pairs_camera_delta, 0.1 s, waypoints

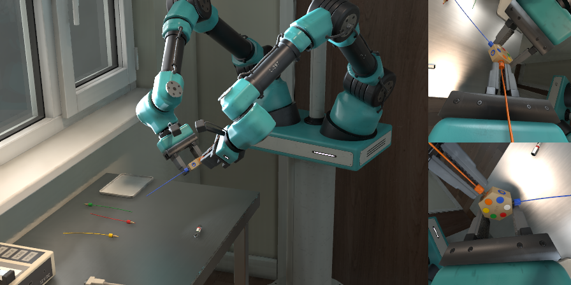R -59 61 1945, 56 83 -8, -79 50 -36, 44. L -13 47 1900, -61 48 62, 19 -67 71, 8. Camera 1611, -2 -94 -34

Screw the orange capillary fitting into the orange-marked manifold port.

R: position x=+0 y=+1 z=+0 rotation rx=+0.1 ry=-0.7 rz=+0.1 grip=-10 | L: position x=-3 y=+4 z=-4 rotation rx=-16.5 ry=+12.9 rz=+16.9 grip=-8
